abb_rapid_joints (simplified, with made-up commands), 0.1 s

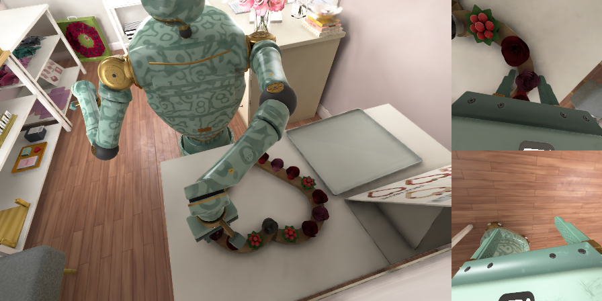R joints 38 27 141 126 89 139 30, -89 -485 698, -17 -6 -98, -93 -32 18, 110. L joints 112 -4 -103 50 132 -99 101, 632 -21 820, 0 0 -100, 31 -95 1, 46. Torso joints 167. Base. Camera 833 1 1398, -63 8 -77, 20 98 -6
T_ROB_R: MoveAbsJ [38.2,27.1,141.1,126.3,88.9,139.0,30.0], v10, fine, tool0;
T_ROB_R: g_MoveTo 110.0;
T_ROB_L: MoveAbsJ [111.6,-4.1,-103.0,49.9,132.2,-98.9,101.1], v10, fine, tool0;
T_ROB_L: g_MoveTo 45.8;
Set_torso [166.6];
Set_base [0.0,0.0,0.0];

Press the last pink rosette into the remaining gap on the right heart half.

T_ROB_R: MoveAbsJ [38.2,27.3,141.2,126.3,88.7,139.1,29.7], v10, fine, tool0;
T_ROB_L: MoveAbsJ [111.6,-4.3,-103.1,49.8,132.5,-99.6,100.9], v30, fine, tool0;
T_ROB_L: g_MoveTo 58.8;
